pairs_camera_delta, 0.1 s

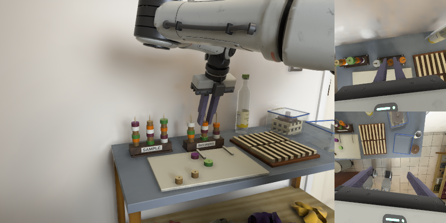R 522 -131 638, 1 96 26, 99 -4 13, 128. L 127 30 819, -10 82 56, 95 -9 30, 22. Base. Camera 343, -1 -96 -26

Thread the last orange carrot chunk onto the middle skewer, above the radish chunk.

R: position x=-1 y=+0 z=+1 rotation rx=-0.1 ry=+0.0 rz=-0.1 | L: position x=+0 y=+1 z=+0 rotation rx=-0.1 ry=+0.5 rz=+0.0 grip=+10 | base forward=+0 left=+0 turn_left=+0.0
